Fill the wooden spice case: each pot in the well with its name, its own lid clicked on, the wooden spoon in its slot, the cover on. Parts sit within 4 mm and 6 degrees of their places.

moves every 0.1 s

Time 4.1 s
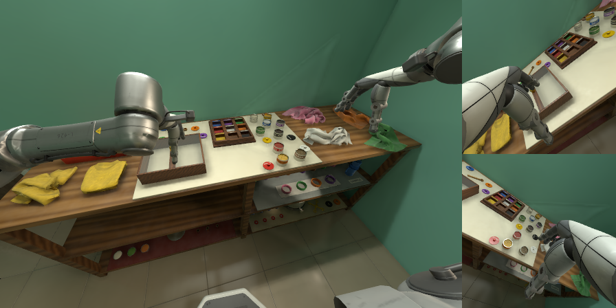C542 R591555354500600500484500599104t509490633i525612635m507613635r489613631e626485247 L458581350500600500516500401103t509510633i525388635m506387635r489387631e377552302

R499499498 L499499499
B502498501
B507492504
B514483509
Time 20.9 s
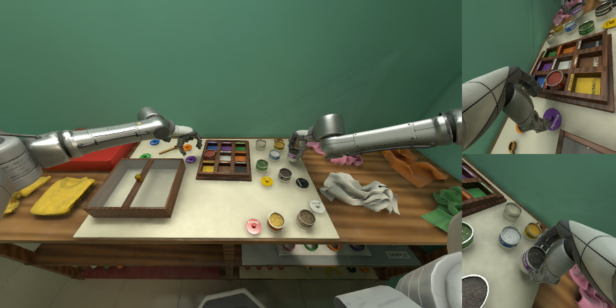C542 R576618389500600500490500600047t513519634i526582636m506581636r489543565e632528303 L452621393504600504423505436060t512487634i526412635m506411636r489456571e380557304

R459476509t501517497r500501497 L489516499500508499500
R448491513t501518497 L496512499500504500500
R444498515t501518497r500501498
R444499514t501518497 L500500499
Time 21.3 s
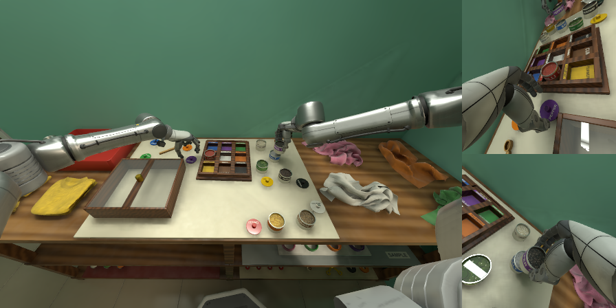C542 R557612394500600500490500600047t513519634i526582636m506581636r489545562e622525314 L450626393505600503419506442060t512487634i526412635m506411636r489456571e381560304

R444499512t501518497r500501499e458502536
R444499512t501518497r499502499e457502533
R444499513t501518497e453504532
R444500514t501518497e453506529
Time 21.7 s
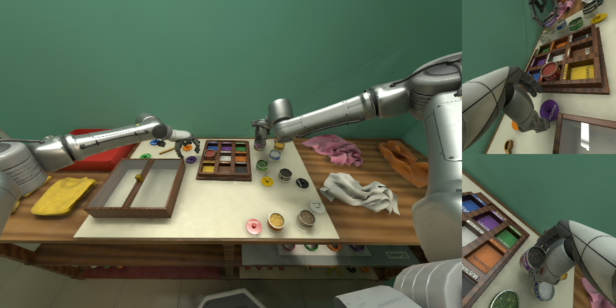C542 R533613400500600500490500600047t513519634i526582636m506581636r489547560e604526328 L450626392505600503419506442060t512487634i526412635m506411636r489456571e381560304

R444500514t501518497e452507526
R445500513t501518497e451508523
R446500513t501518497e450509520
R451501511t501518497e452510517
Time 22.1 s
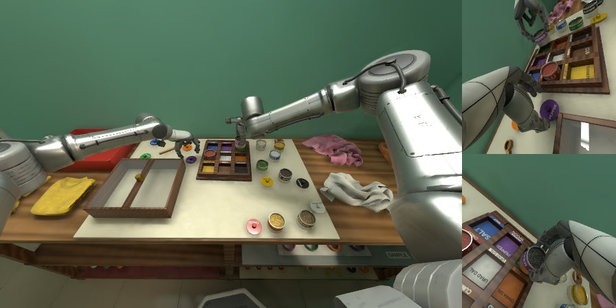C542 R510613406500600499490501600047t513519634i526582636m506581636r488547560e585528337 L450626392505600503419506442060t512487634i526412635m506411636r489456571e381560304

R458503510t501518497e458511513
R469505507t501518497e468511509
R479507504t501518497
R489505502t501518497
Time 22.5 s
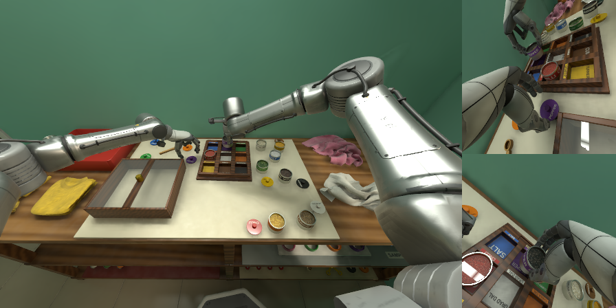C542 R496616410500600500490500600047t513519634i526582636m506581636r488547560e571532341 L450626392505600503419506442060t512487634i526412635m506411636r489456571e381560303

Rt501518497
Rt501518497
R501499499t501518497
Rt501518497
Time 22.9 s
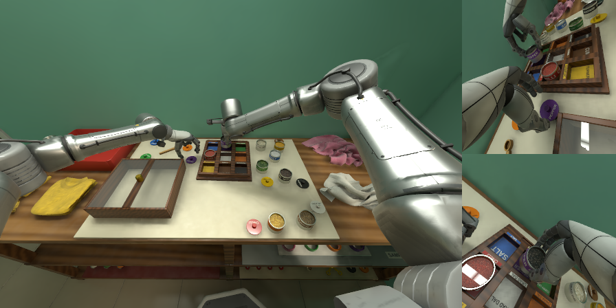C542 R495617410500600500490500600047t513519634i526582636m506581636r488547560e570533342 L450626392505600503419506442060t512487634i526412635m506411636r489456571e381560304

Rt501518497
R501499499t501518497
R502499499t501518497
Rt501518497
Rt501518497
R501499498t501518497 L501499499
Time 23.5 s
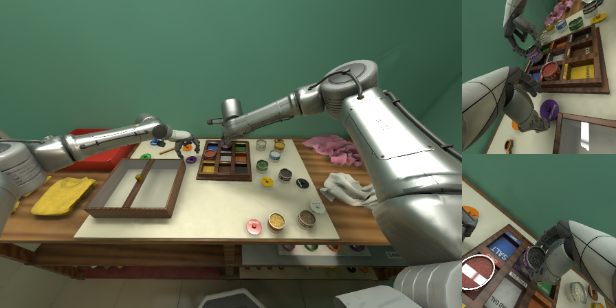C542 R495617410500600500490500600047t513519634i526582636m506581636r488547560e570533342 L450626392505600503419506442060t512487634i526412635m506411636r489456571e381560304

Rt501518497
R501500499t501518497 Lt500498500i500502500m500502500
R502504500500500501500t501518497 L501500498t501495500i500505500m500506500
R502509500t501518497 Lt501492500i500509500m500509500
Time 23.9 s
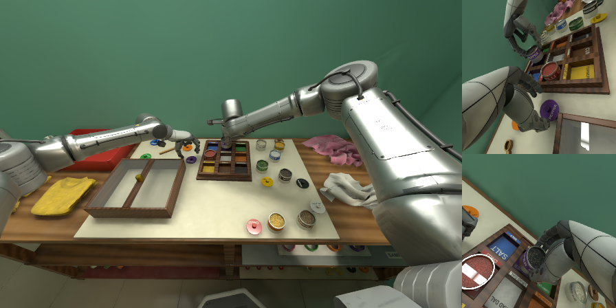C542 R495618410500600500490500600047t513519634i526582636m506581636r488547560e571533342 L450626392505600503419506442056t513486634i526414635m506413636r489456571e381560304

R502512500t501518497 Lt502490500i500510500m501510500
R500513500t501518497 Lt501495500i500505500m501505500
R500512499t501518497 Lt501497500i500504500m500504500
R501510499t501518497 Lt501497500
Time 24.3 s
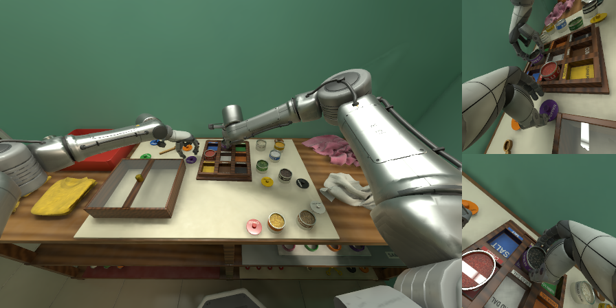C542 R495624411499600500490500600047t513519634i526582636m506581636r488547560e570538342 L450627392505600503419506442038t514477634i526422635m507422636r489456571e381560303

R501507499t501518497 Lm500503499
R500505498t501518497 Lt500492498i499504499m500505498r500500498
R500502498t501518497 Lt500499500i500501500m500501500r499500500
Rt501518497 Li500499500m500499500r500500501
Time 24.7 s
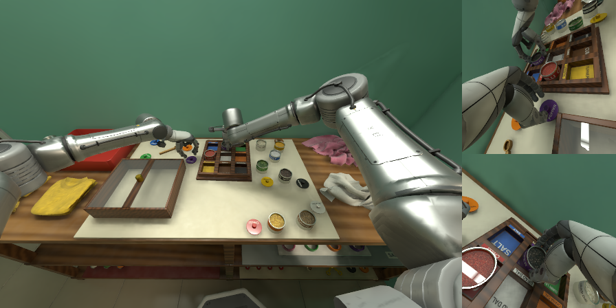C542 R495626411499600500490500600047t513519634i526582636m506581636r488547560e570540342 L450627392505600503419506442029t515472633i525426635m507427634r489456570e381560304

Rt501518497 Lm500497501r500500501
Rt501518497
Rt501513498i499493499m500493498 L501501499t500499500i500501500m500501500
Rt500505500i500498500m500498500 L501507499t501495500i500505500m500505500
R501499499t500499500i500501500m500501500 L500514499t501492500i500508500m500509500
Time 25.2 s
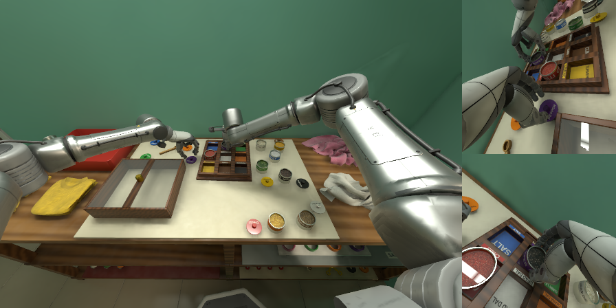C542 R495626411499600500490500600048t513518634i526583636m506582636r488547560e570540343 L450628392505600503419506442030t515473634i526426635m507426635r489457571e382561304

L500515499t502490500i500510500m500510500
R500497499t500499500i500501500m500501500 L501511498t501491500i500510500m500505500
R501487499i500501500m500501500e498491499 L501505499t501497500i500504500m500505500
R505476499t500498500i500503500m500503500e501484498 L501502499t500497500i500503500m500504500
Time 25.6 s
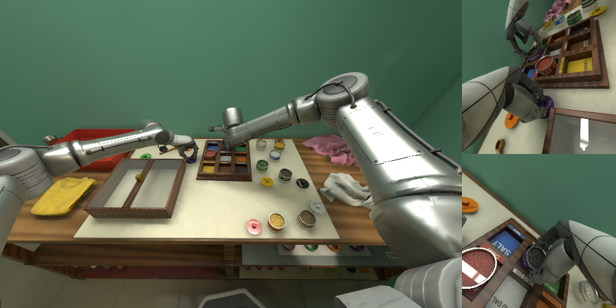C542 R495624410499600500490500599051t513516634i526584636m506583636r488547560e570538342 L450633392505600503419506442010t516463634i526437635m507435635r489457571e382564304

R522475502t499495500i500506500m500507500r500498503e516484495 Lt500496499m500503499
R541482505t499492500i500508500m500509500r500499505e530488492 Lt501490497i499505499m500504498r500500497
R554492507t499492500i500508500m500509500r501499506e536493491 Lt501485494i498507497m499507496e503500503
R557498507r501499506e536498490 L501499499t501486495m499508496r500500497
